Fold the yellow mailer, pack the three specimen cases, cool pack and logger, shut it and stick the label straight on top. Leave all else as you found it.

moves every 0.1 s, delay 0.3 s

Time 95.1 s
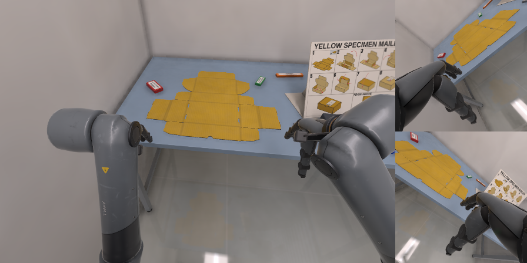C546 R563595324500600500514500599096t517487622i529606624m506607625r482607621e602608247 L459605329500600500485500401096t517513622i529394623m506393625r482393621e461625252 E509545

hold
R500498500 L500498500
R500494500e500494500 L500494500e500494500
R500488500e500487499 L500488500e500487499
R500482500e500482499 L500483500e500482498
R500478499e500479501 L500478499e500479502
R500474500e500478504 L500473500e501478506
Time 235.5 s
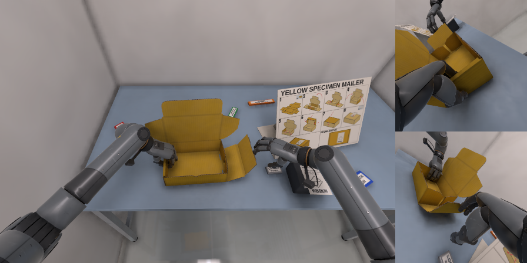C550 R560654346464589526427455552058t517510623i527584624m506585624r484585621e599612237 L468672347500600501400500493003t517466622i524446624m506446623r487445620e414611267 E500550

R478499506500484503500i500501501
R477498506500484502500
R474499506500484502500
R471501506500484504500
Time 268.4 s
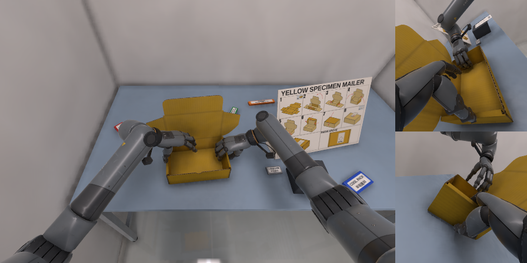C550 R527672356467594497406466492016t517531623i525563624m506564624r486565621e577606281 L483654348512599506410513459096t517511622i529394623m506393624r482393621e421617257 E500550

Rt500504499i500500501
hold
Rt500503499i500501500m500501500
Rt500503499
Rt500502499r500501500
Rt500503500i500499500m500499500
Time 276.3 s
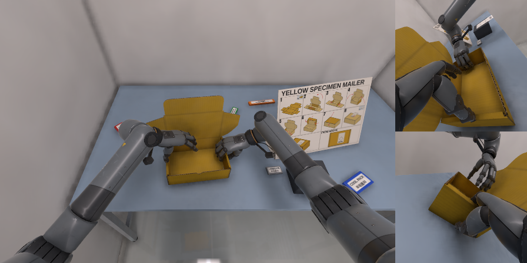C550 R528673357470595497405470492005t517536623i524557623m506559624r486561619e577606282 L484654348512599506411513457096t516512621i529394623m506393624r482393621e421618257 E500550

R501509499 L503505501t502497501
R501511500
hold
R501511499t503524490i499489496m500495498r500500501 Lt503496501
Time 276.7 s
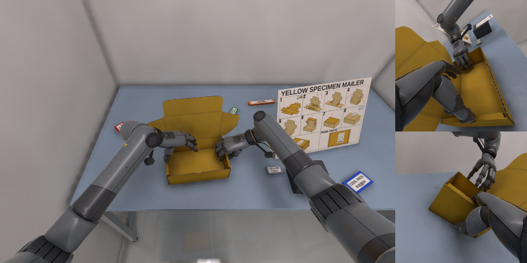C550 R528673357471596498405470492005t517537622i524557623m506559624r486561619e577606282 L484654348511599506410513457096t516512621i529394623m506393624r482393621e421618258 E500550

hold
Lt504496501
Rr500498499
hold
Lt504496501
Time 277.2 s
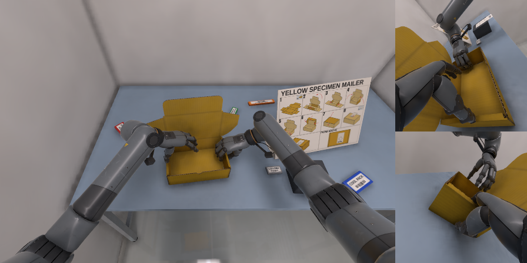C550 R528673358471596498405471492005t517537622i524557623m506559624r486561620e577606283 L484654348511599506410513458096t516512621i529394623m506393624r482393621e422618258 E500550

hold
hold
Lt504496501
Lt505496501
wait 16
Lt505497501
hold
hold
hold
hold
Lt504496501
hold
hold
L502505501
hold
hold
hold
hold
hold
hold
hold
hold
hold
hold
Lt503497501
hold
hold
R501512500 L502507501t503496501
R500514500 L502508501
R500515500 L502509501
R500516500
R500517500
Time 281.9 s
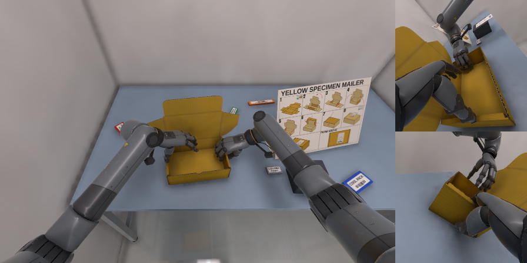C550 R528673358471596498405471492005t517537622i524557623m506559624r486561620e577606283 L484654349511599506410513458096t517512621i529394623m506393624r482393621e422618259 E500550

R500518499
hold
L502508502
hold
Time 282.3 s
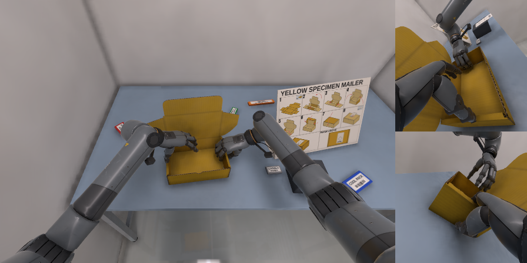C550 R528674358471596499405471492004t517537622i524557623m506559624r486561620e576606284 L484655349510599506410512458096t517512621i529394623m506393624r482393621e422618259 E500550

hold
Lt504497501
hold
hold
hold
Lt505496501
hold
hold
hold
hold
hold
hold
hold
Lt505497501
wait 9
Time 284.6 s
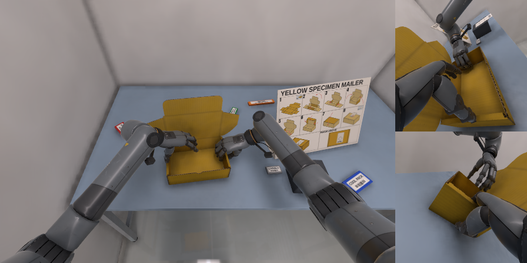C550 R528674358471596499405471492004t517537622i524557623m506559624r486561620e576606284 L484654349511599506410512458096t517512621i529394623m506393624r482393621e422618259 E500550

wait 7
Lt506497501
hold
hold
hold
hold
hold
Lt505497501
hold
hold
hold
hold
hold
Lt505496501
hold
hold
hold
R500512500t503521491i499491496m500496498r500499500
R500506500t503518493i499493497m500497498
R500505500t502515495i500494498m500498499
R500504500t502513495i500495498r500499500 Lt503497500
Rt502512496i500495499
Rt502512496i500496499m500498499
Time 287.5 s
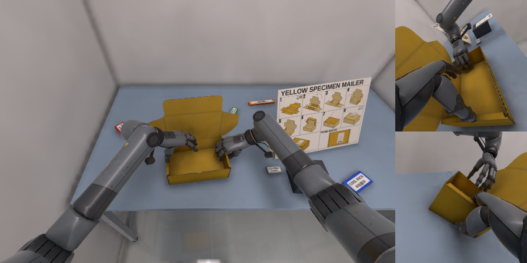C550 R528673357471596498405471492005t517537622i524557623m506559623r486562620e577606282 L484654349510599506410512458096t519512622i529394623m506393624r482393621e421617258 E500550

R501506500t502511497 Lt502496501
R502508500m500499500 Lt501496501
R502510500t502511497i500497499
R502512500t502510497 L502508500t501496501
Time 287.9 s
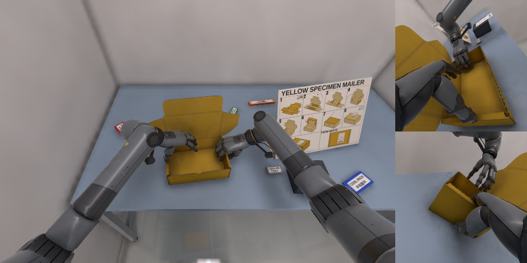C550 R528673357471596498405471492006t516536622i524558623m506559623r486562620e577606282 L484654349510599506410512458096t519512621i529394623m506393624r482393621e422617258 E500550

R502514500
R501515500t501510497
hold
R501515500
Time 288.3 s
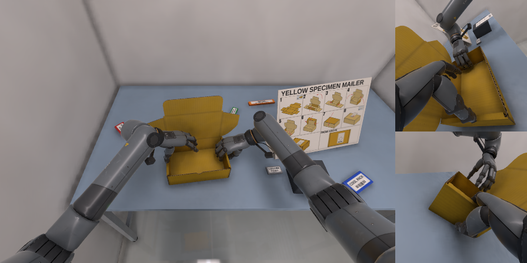C550 R528674358471596498405470492006t517536622i525558623m506559624r486562620e576606283 L484655349511599506410512457096t517512621i529394623m506393624r482393621e422618259 E500550

hold
hold
hold
hold
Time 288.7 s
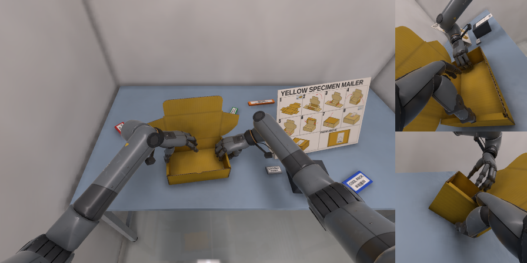C550 R528674358471596499405471491006t517536622i525558623m506559624r486562620e576606284 L484655349511599506410512457096t517512621i529394623m506393624r482393621e422618259 E500550

hold
hold
hold
Lt503496501
hold
hold
hold
hold
hold
hold
hold
hold
hold
Lt504496501
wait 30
R501515500
R501516500
R501517500
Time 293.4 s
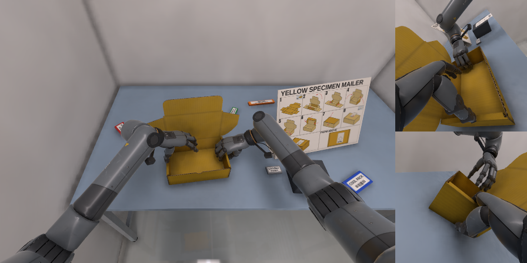C550 R528674358471596499405471491006t517536622i525558623m506559624r486562620e576606284 L484655349510599506410512458096t517512621i529394623m506393624r482393621e422618259 E500550

R501518500
L502508502
hold
hold
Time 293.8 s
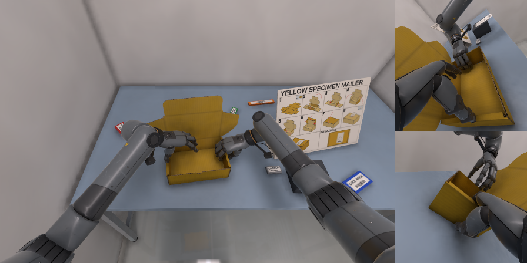C550 R528674359471596499405471491006t517536622i525558623m506559624r486562620e576606285 L484655349511599506410512458096t517512621i529394623m506393624r482393621e422618259 E500550

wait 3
R500518499
hold
Lt505497501
hold
hold
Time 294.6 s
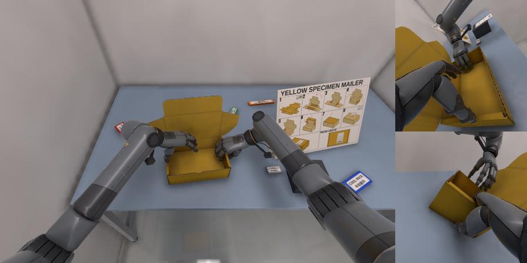C550 R528674359471596499405471491006t517536622i525558623m506559624r486562620e576606284 L484655349511599506410512458096t517512621i529394623m506393624r482393621e422618259 E500550

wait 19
Lt506497501
hold
hold
hold
hold
hold
Lt505497501
hold
hold
hold
hold
hold
hold
hold
hold
hold
hold
R500519500 Lt504497501
R499520500
R501503504499500500500 L501503505499500500500
L500503505
hold
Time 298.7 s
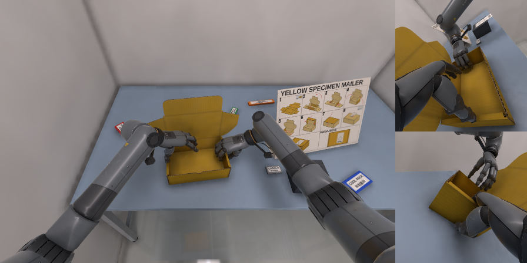C550 R528674359471596499405471491006t517536622i525558623m506559624r486562620e576606285 L484654349511599507410512458096t517512622i529394623m506393624r482393621e422618259 E500550

Rt501509497 Lt501497501
Rr500499500 L500503499t500497500
Lt499497500
Lt499497501
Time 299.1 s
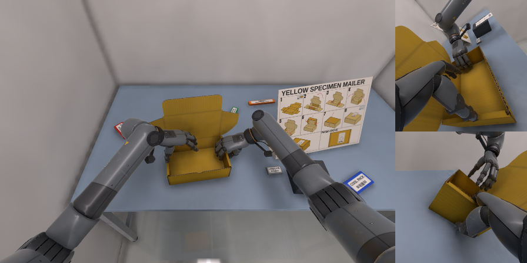C550 R528674358473596499404473491006t517536622i525558623m506560624r486562621e576605282 L484654349510599505410511458096t521511622i529394623m506393624r482393621e421617258 E500550

hold
Lt499496501
Lt499496501
Lt498496501
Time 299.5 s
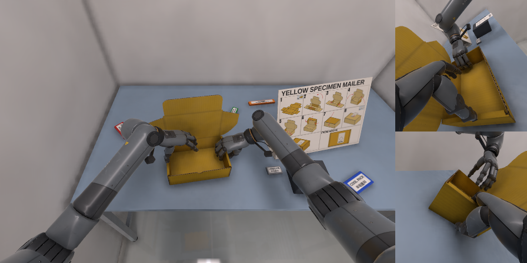C550 R528674358472596499404472491006t517536622i525558623m506560624r486562621e576605283 L484654349510599506410511458096t519511622i529394623m506393624r482393621e421617258 E500550

hold
hold
Lt498497500
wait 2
Lt498497501
hold
Lt499496501
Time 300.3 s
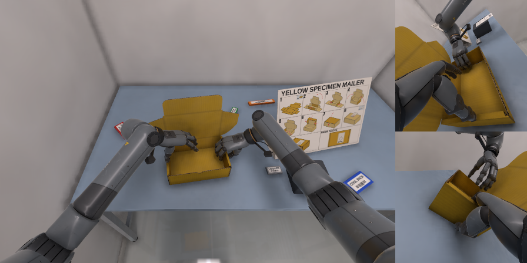C550 R528674358473596499404473491006t517536622i525558623m506560624r486562621e576605283 L484654349510599505410511458096t518510622i529394623m506393624r482393621e421617258 E500550

hold
hold
hold
hold
hold
hold
hold
hold
Rt503509497i500497499
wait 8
R500504499t501504499i500499500m500499500 L500505501
Rt500499500i500501500m500501500r500501500 L500507501
L500508501
R500503499 L501509501
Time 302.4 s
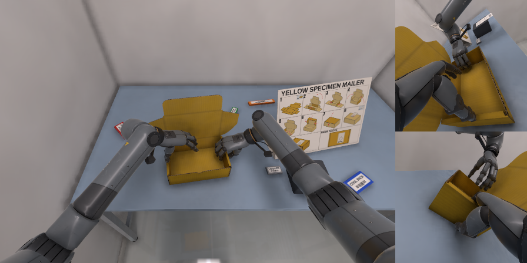C550 R528674359472596499404472491007t517536622i525558623m506560624r486562621e576605283 L484654349510599505410511457096t517510622i529394623m506393624r482393621e421617258 E500550

R500500500499499501500
R500496500498498502500
R500494501498498506500t501502500
R501494502499500509500r500499500
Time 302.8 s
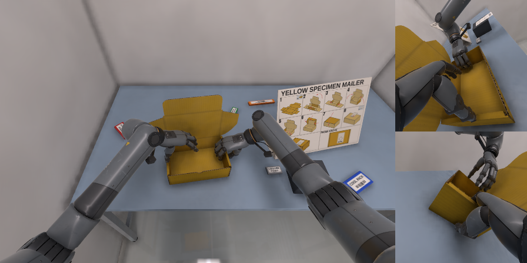C550 R527674358472596498404472491010t516534622i525560624m506561624r486563621e576605284 L484655349509599505410510457096t517511622i529394623m506393624r482393621e422617259 E500550

R501497501499500507500t501504499i500498499
Rm500499500
Rt501506498r500499500
hold
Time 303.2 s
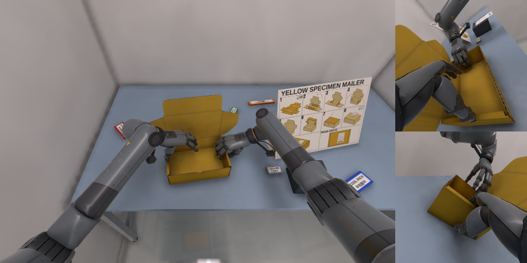C550 R527672358463593496408463490012t517532623i525560624m506561624r486563621e575604285 L484655349509600505410510457096t517511622i529394623m506393624r482393621e422617259 E500550

Rt501507498i500497500m500499499
Rt501507498
Rt501508498m500499499
hold
Rt502509497
Ri500497499
Rt502510497
